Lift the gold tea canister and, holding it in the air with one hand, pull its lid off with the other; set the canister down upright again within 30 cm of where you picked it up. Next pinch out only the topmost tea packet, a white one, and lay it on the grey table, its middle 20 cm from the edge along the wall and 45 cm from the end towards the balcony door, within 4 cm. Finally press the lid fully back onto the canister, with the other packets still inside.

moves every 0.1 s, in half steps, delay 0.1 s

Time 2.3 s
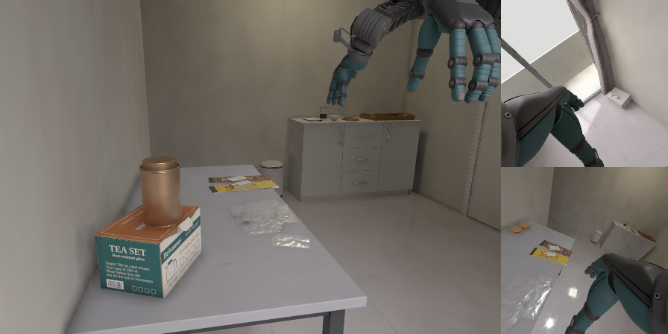C514 R561514507483599498496501600096t515488623i521606624m504606625r487607622e634438540 L562503376491599507492492599096t515512623i521394624m504394625r487393622e611424326

hold
B503500500
B512500500
B524501500
B537501500
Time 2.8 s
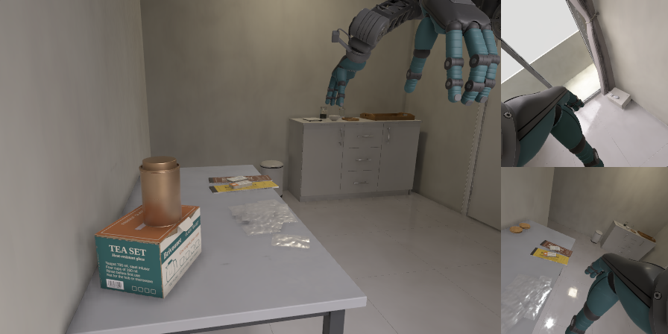C514 R559514506484599498496501600096t515488623i521606624m504606625r487607622e632438539 L560503375491599507492492599096t515512623i521394624m504394625r487393622e609424326

B547501500
B555502500
B561502500
B565502500
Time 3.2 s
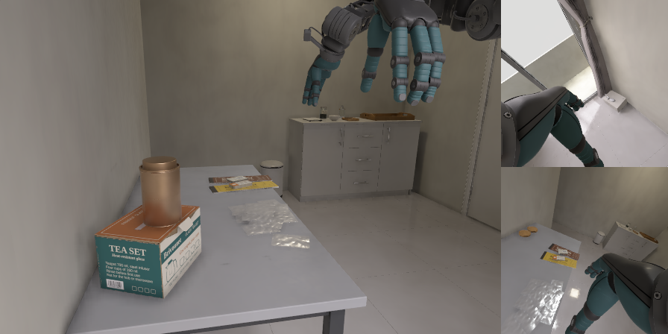C514 R538514502483599498496501600096t515488623i521606624m504606625r487607622e614438536 L539503371491599507492492599096t515512623i521394624m504394625r487393622e591424322

B567502500
B566502500
B563502500
B557502500
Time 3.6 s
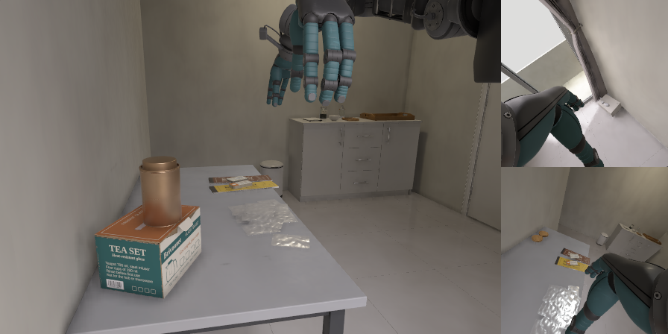C514 R510514496483599498496501600096t515488623i521606624m504606625r487607622e587438530 L511503365491599507492492599096t515512623i521394624m504394625r487393622e563424317

B550501500
B540501500
B530501500
B518501500
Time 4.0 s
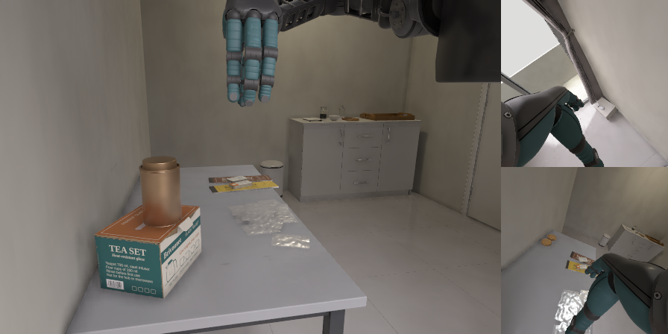C514 R490514493483599498496501600096t515488623i521606624m504606625r487607622e565438526 L491503361491599507492492599096t515512623i521394624m504394625r487393622e542424312

hold
hold
hold
hold
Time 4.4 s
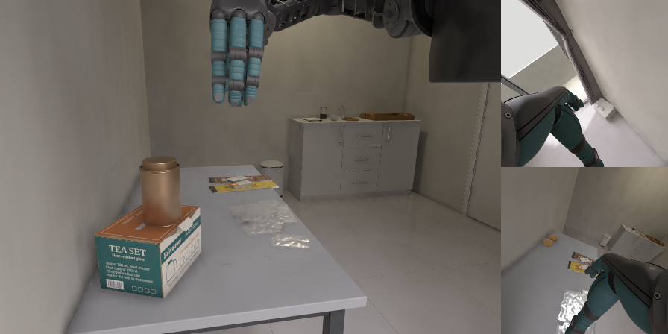C514 R488514492484599498496501600096t515488623i521606624m504606625r487607622e561438525 L489503361491599507492492599096t515512623i521394624m504394625r487393622e537424311

hold
hold
hold
L501502502
L504506507504500500500
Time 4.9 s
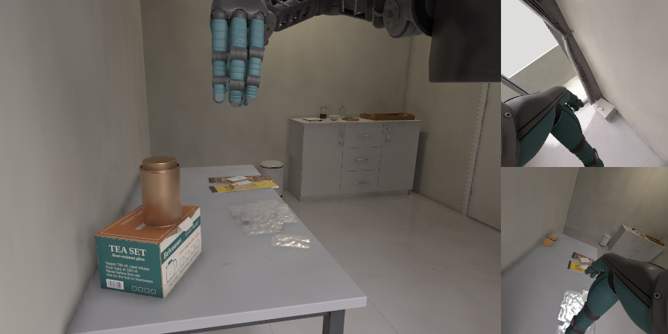C514 R488514492483599498496501600096t515488623i521606624m504606625r487607622e561438525 L489503361491599507492492599096t515512623i521394624m504394625r487393622e537424311

L509512518510498497500
L516518526518496495500e497506495
L522524538524494494500e498506492
L528528549530492493500e497512490
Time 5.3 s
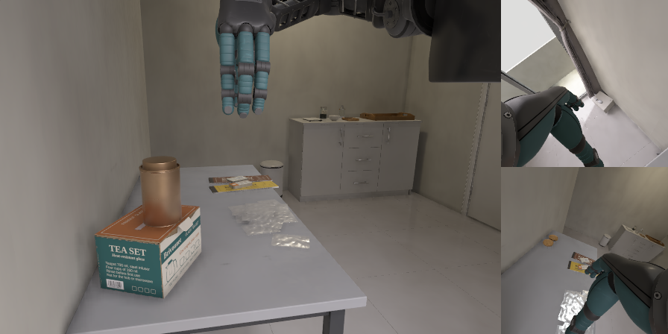C514 R488514492483599498496501600096t515488623i521606624m504606625r487607622e561438525 L491506365493598516490483598096t515512623i521394624m504394625r487393622e537425311

L537530562536488490500e495518487
L545530571541486487500e494520485
L549524580546482485500e495520482
L556518588551476482500e494524480
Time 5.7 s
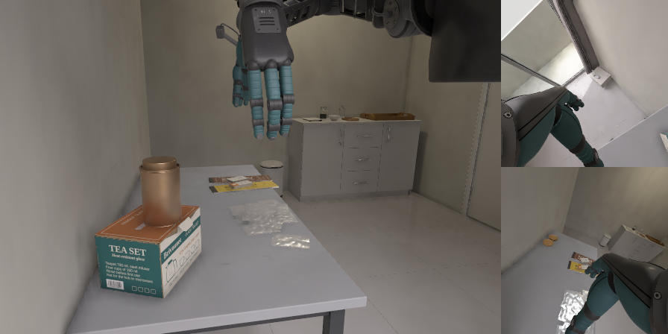C514 R488514492483599498496501600096t515488623i521606624m504606625r487607622e561438525 L500512380497591542479459589096t515512623i521394624m504394625r487393622e536428309

L562506596554470478500e495528478
L565492601556466473500e495530478
L561478603556460468500e495532478
L558462601557454463500e496536475
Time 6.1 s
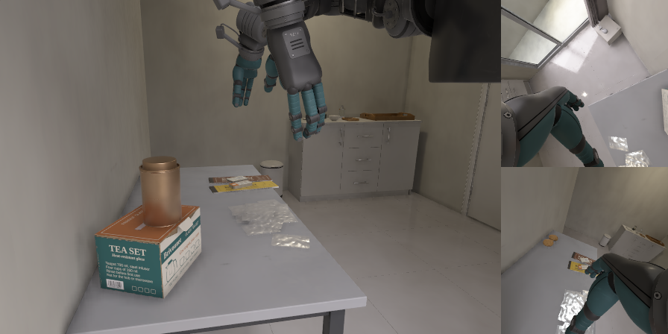C514 R488514492483599498496501600096t515488623i521606624m504606625r487607622e561438525 L513512402497568573453435559096t515512623i521394624m504394625r487393622e535433305

L550448596557450458500e497538472
L541436587554446453500e498540471
L529428577552442448500e498544471
L516424564551438442500e500546470
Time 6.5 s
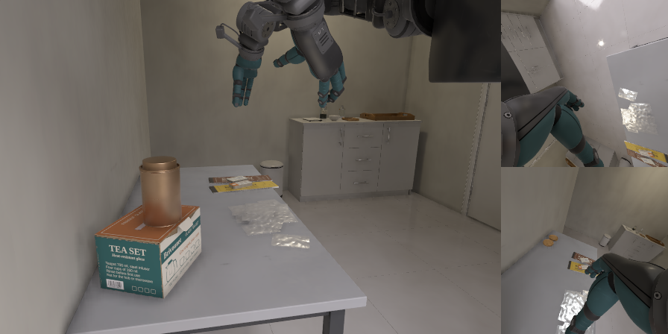C514 R488514492483599498496501600096t515488623i521606624m504606625r487607622e561438525 L522499423481538591419441508096t515512623i521394624m504394625r487393622e534440300

L500422547546438437500e502546470
L487426532541438433500e504542473
L477434517538438430500
L470448502534438428500
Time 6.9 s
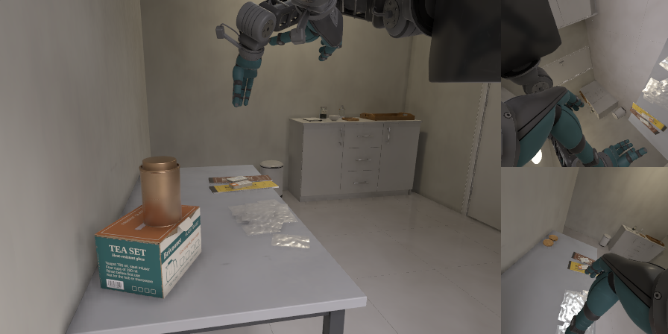C514 R488514492483599498496501600096t515488623i521606624m504606625r487607622e561438525 L520483432453525585412488455096t515512623i521394624m504394625r487393622e534448294

L464462487529440426500
L461478478524442426500
L463494468521444428500
L468510460517446430500e513542477
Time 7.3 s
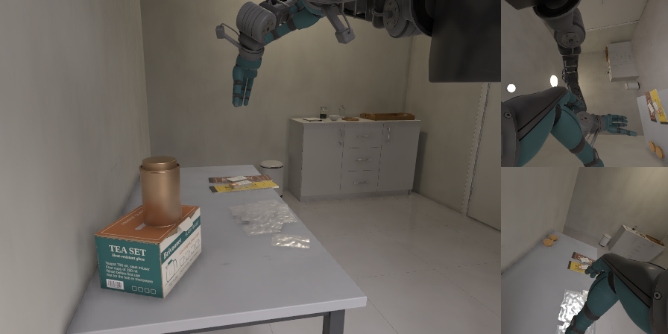C514 R488514492483599498496501600096t515488623i521606624m504606625r487607622e561438525 L512477428436540566448540425096t515512623i521394624m504394625r487393622e536457289

L474522455512448433500e511542483
L481532451509452436500
L490538451505456441500
L498542449502458444500
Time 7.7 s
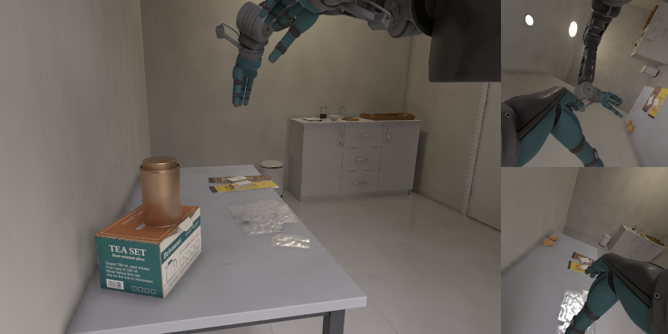C514 R488514492483599498496501600096t515488623i521606624m504606625r487607622e561438525 L507483417441566547503560420096t515512623i521394624m504394625r487393622e538465284

L503544451501462450500e512530489
L509544452499464455500e511532487
L513540457497470461500e511522490
L515536460496474466500e509512491
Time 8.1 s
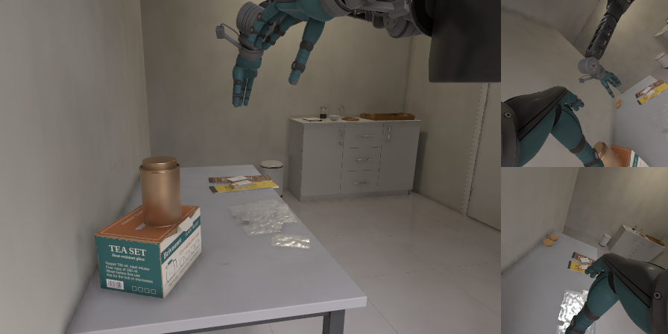C514 R488514492483599498496501600096t515488623i521606624m504606625r487607622e561438525 L509493406457584533545552427096t515512623i521394624m504394625r487393622e541471281

L517530464496478471500e509510491
L516526471496482475500e507514496
L515522476497486481500e506512499
L509514484496490488500
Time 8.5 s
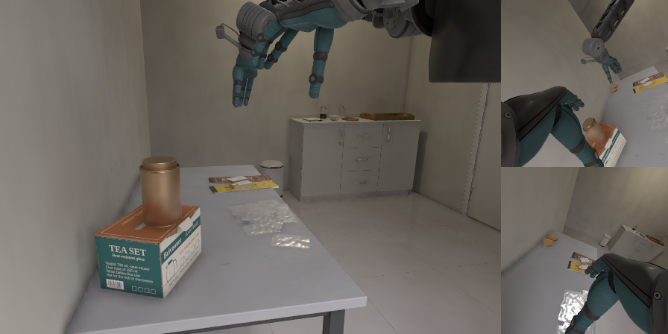C514 R488514492483599498496501600096t515488623i521606624m504606625r487607622e561438525 L514500399471592525565538435096t515512623i521394624m504394625r487393622e543474279

L506508490498494492500
L503504496
hold
L500500500
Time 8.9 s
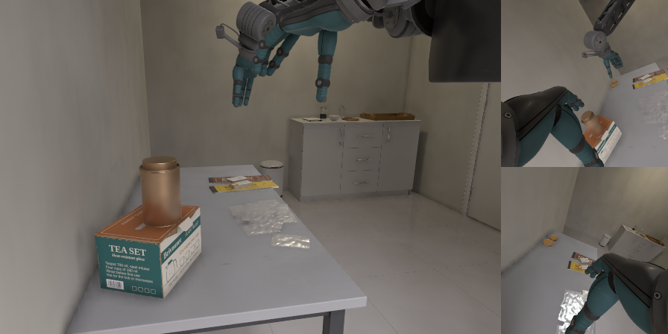C514 R488514492483599498496501600096t515488623i521606624m504606625r487607622e561438525 L515501397475594523570534437096t515512623i521394624m504394625r487393622e544474278

hold
L498500501
R498506492498496505500 L491514509497500499500
R494514480496494514500 L483532518
R491524471493490522500 L476544526498500496500
R489532463492486527500 L473548530498500496500
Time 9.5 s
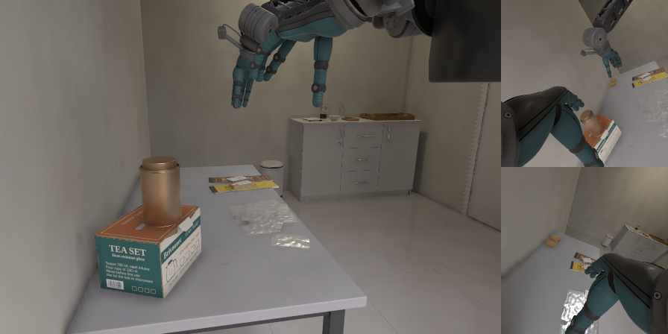C514 R487515490479598496494502600096t515488623i521606624m504606625r487607622e561439525 L513505399475594522570533437096t515512623i521394624m504394625r487393622e542476281

R488536456489484531500 L476540524496500497500
R487536455490484532500 L483526516
R486536453490484532500 L492514506
R487538455490484532500e504562512
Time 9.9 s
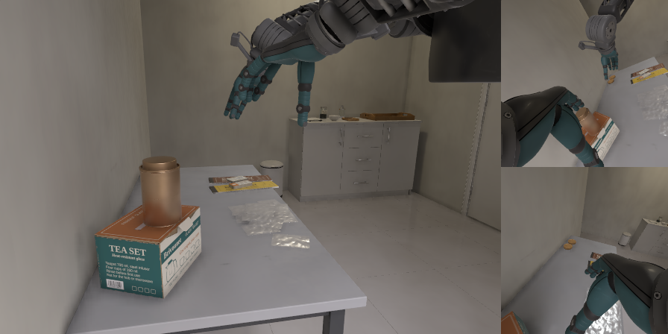C514 R484522481460591487482506598096t515488623i521606624m504606625r487607622e562446527 L508513404477595520570531436096t515512623i521394624m504394625r487393622e540480286

R486538456489484531500
R486538456489484531500
R486538456490484532500 L500500500
R486538456488484533500e538616496
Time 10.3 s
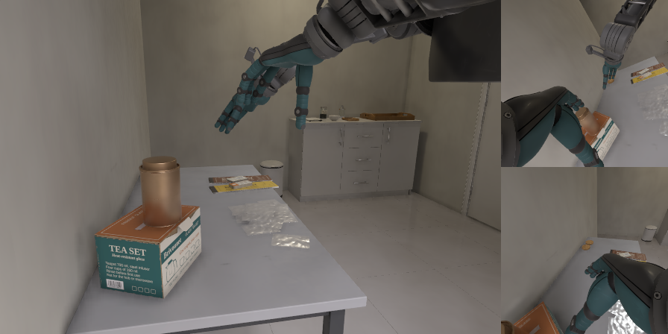C514 R480529471443578474469508595096t515488623i521606624m504606625r487607622e564464530 L508513404477595520570531436096t515512623i521394624m504394625r487393622e540481286

R486538456488484533500e543608487
R484536457491484534500e550614476
R485538458490486532500e562620463
R484540457490484532500e568616453
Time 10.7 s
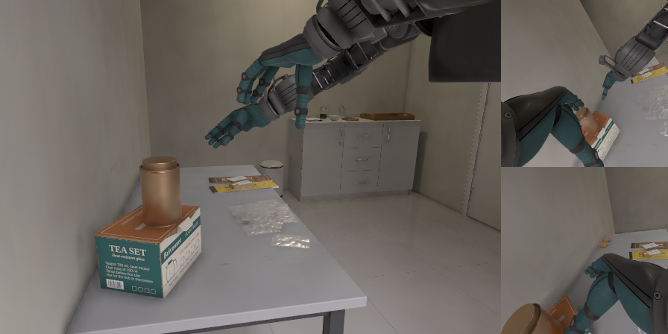C514 R476536461430560461456507590096t515488623i521606624m504606625r487607622e574489527 L508513404477595520570531436096t515512623i521394624m504394625r487393622e540481286

R481544456490484532500e567614438
R477550456492486531500e563614422
R468558456493490522500e550610406
R461562460495494512500e534602394
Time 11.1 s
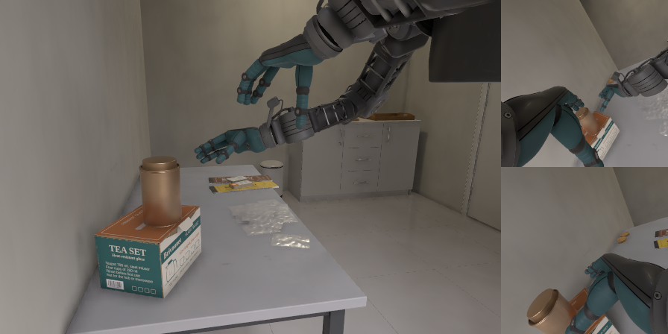C514 R472545451423540450446501584096t515488623i521606624m504606625r487607622e588514514 L508514404477595520570531436096t515512623i521394624m504394625r487393622e540481286

R462554470e520578406
R470542482e509552427
R483522493e504526460
R493508499
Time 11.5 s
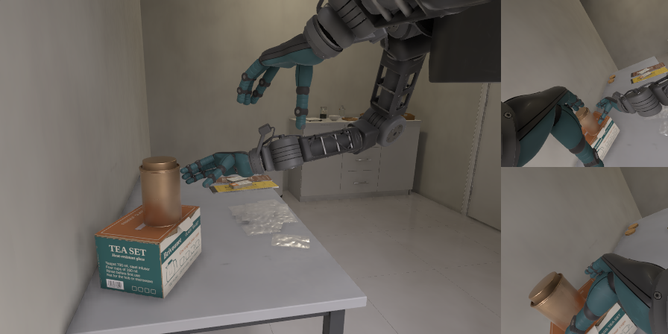C514 R465556443423534447443500582096t515488623i521606624m504606625r487607622e592531495 L508513404477595520570531436096t515512623i521394624m504394625r487393622e540481286

hold
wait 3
R501500502
hold
R501500502
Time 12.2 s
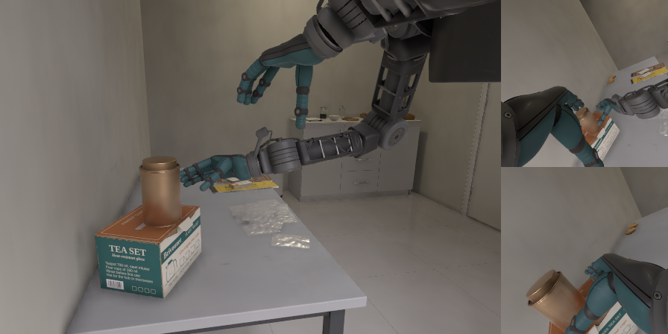C514 R464557443423534447443500582096t515488623i521606624m504606625r487607622e592532493 L508513404477595520570531436096t515512623i521394624m504394625r487393622e540481286

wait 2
R480508488
R460516476
R451514467
R455510470e456516471
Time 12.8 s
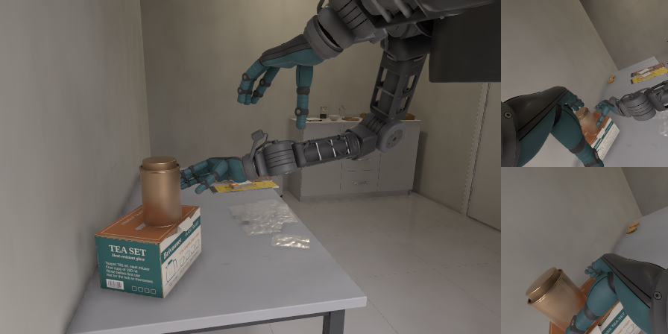C514 R460558441423534447443500582096t515488623i521606624m504606625r487607622e589534490 L508514404477595520570531436096t515512623i521394624m504394625r487393622e540481286

R458508472e457512475
R459506474e461510473
R467504477e467508477
R475502482
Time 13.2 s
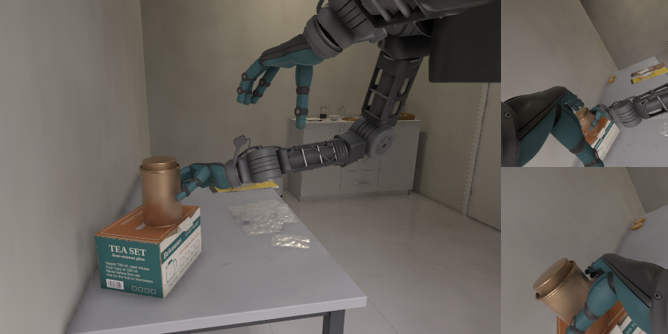C514 R450560435423534447443500582096t515488623i521606624m504606625r487607622e580537484 L508513404477595520570531436096t515512623i521394624m504394625r487393622e540481286

R486502491
hold
hold
hold
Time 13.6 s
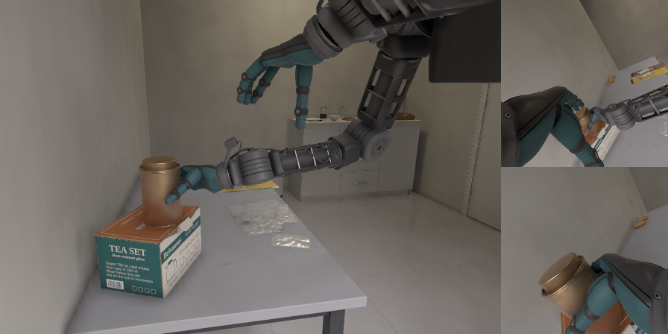C514 R447561432423534447443500582096t515488623i521606624m504606625r487607622e577538481 L508513404477595520570531436096t515512623i521394624m504394625r487393622e540481286

Rt500505501i500495501m500495500r500495500
hold
Rt500505501i500493501m500495500r500495500
Rt500507500i500495500m500495500r500495500
Ri500495500m500495500r500495500
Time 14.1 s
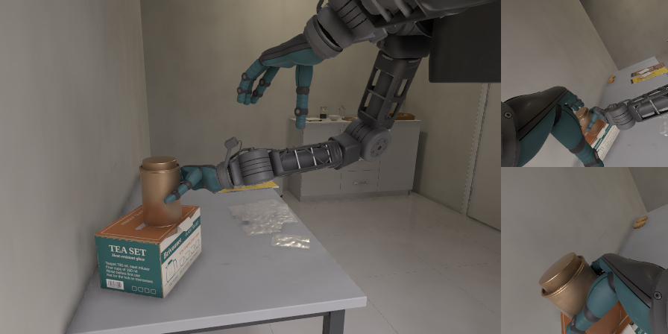C514 R447560432423534447443500582093t515493624i521599625m504601625r488601622e577538481 L508513404477595520570531436096t515512623i521394624m504394625r487393622e540481286

Rt500499500i500496500m500495500r500495500
Rt500497500i500495500m500495500r500495500
Ri500501500m500495500r500495500
Ri500501500m500495500r500495500
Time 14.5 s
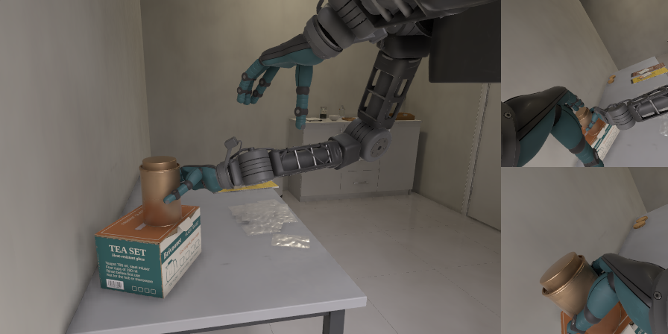C514 R447560432423534447443500582085t515494624i521593625m504595625r488595622e577538481 L508513404477595520570531436096t515512623i521394624m504394625r487393622e540481286

Rm500495500r500495500
Rt500522502i500488501m500495500r500498500
Rt502545499i499476500m500491500r500495500
Rt503560491i499469497m500484498r500492500
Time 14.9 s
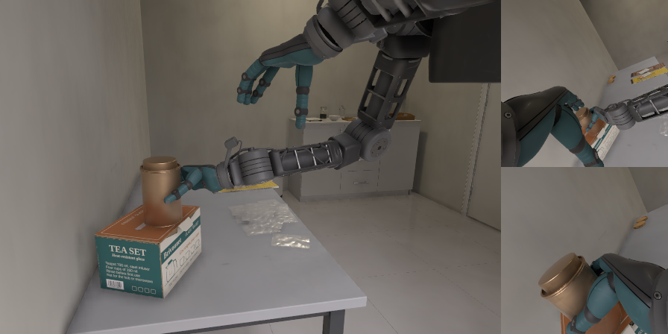C514 R447560432423534447443500582081t515495624i521592626m504591625r488591622e577538481 L508513404477595520570531436096t515512623i521394624m504394625r487393622e540481286

Rt503557491r500491500
Rt502556490i500468496m500482497r501490500
hold
hold
hold
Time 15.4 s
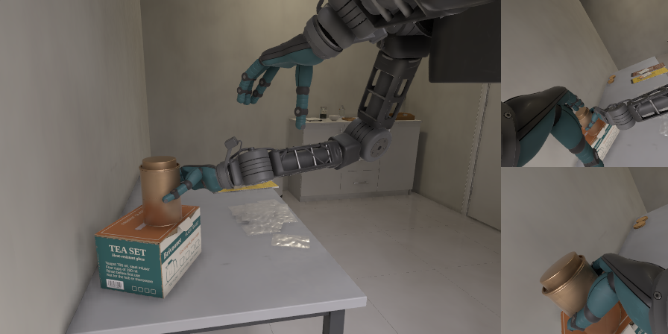C514 R447560432423534447443500582078t516499625i521591626m504592625r487592621e577538481 L508513404477595520570531436096t515512623i521394624m504394625r487393622e540481286

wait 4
R500488500
R500468500t500555490m501482498
R512456501500494500500 L495504512498500496500
R531460504500486500500 L485512531494500494500
R556474507500478500500e533466571 L478520548491500491500e466490556
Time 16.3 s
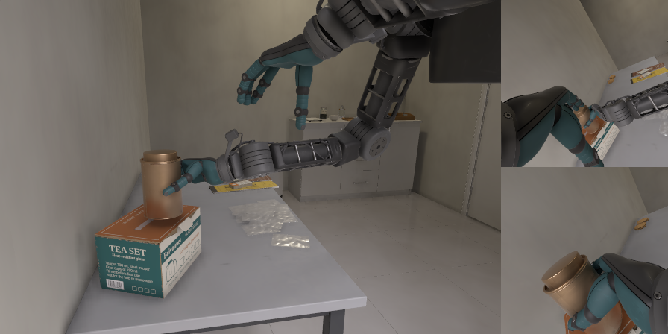C514 R448555432423534446442500582077t515500625i521591626m504592625r487592621e577537484 L508514404478595520571530436096t515512623i521394624m504394625r487393622e539481287

R576490507501470502500e547454584 L476524553489500488500
R589504505500464500500e556446581 L474524554489500488500
R592514503500462500500e562448567 L474526554489500488500
R590524504500462500500e571462540 L474526554489500488500
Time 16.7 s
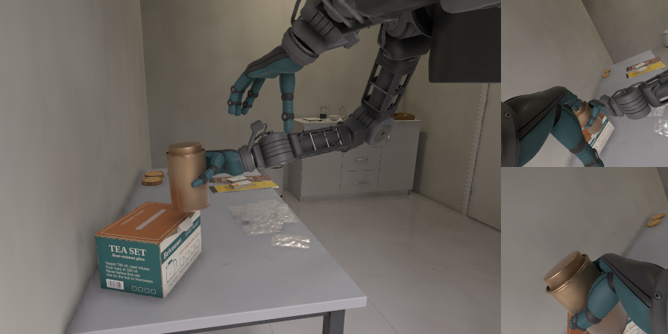C514 R463553433436535432427500568074t514502624i521590625m505591626r488592621e586528500 L503519415486598513573519434096t515512623i521394624m504394625r487393622e532479300

R589536505498464501500 L473526555489500488500
R582542504498466501500 L474526554489500488500
R573544505500470500500t504553491m500483497r501489500 L474526554490500489500
R555536505500476500500 L475534547493500490500
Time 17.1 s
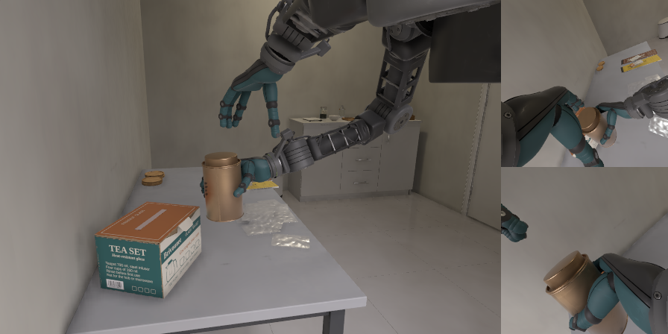C514 R483559433456534417412500547075t514501624i521590625m505591626r488592621e601522505 L498525426495600504574506433096t515512623i521394624m504394625r487393622e528478316

R538526503500484500500 L479544534494498494500
R521516500500492500500 L483546520
R509506500 L489536510500500500500
L493522504
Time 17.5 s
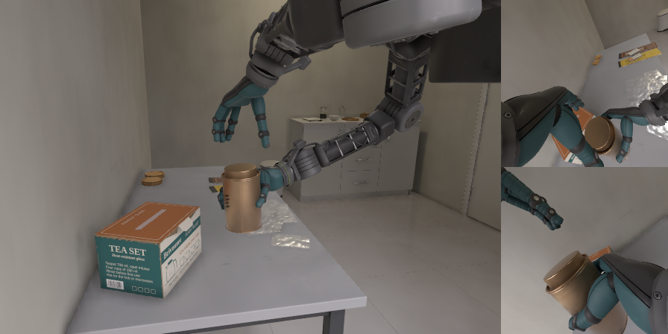C514 R492565434467534412406500535075t515501625i521590625m505590625r488592621e608521504 L494533434500600499574500433096t515512623i521394624m504394625r487393622e527481327

hold
hold
hold
L500500500
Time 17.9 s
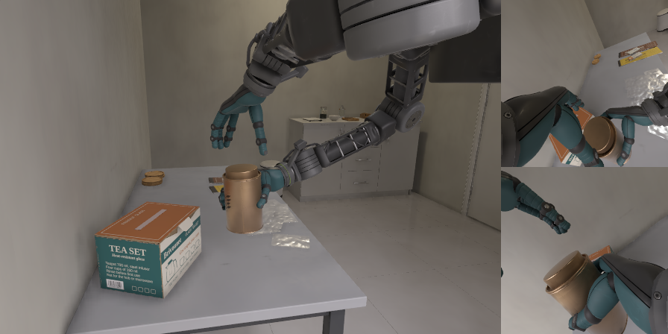C514 R492566434467534412406500535075t515501625i521590625m505590625r488592621e608521504 L493536434500600500574500433096t515512623i521394624m504394625r487393622e528483327

hold
L501504502t500496501i500505501m500505500r500505500
L500518504
L499532507t500496501i500506501m500505500r500505500
L500538509t500494501m500501500r500504500e512538510
L499538507t500481503i500509502m500504501e513540511
